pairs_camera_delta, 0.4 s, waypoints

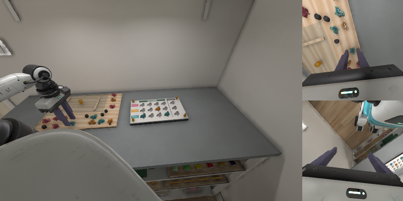R 321 131 2, 0 78 63, -73 -43 53, 128. L -417 102 581, 0 78 63, -5 63 -78, 33. Base. Head 43 39. Camera 486, 0 -78 -63

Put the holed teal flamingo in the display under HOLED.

L: position x=+2 y=+11 z=+8 rotation rx=+0.0 ry=+0.3 rz=+0.9 | base forward=+0 left=+0 turn_left=+0.0
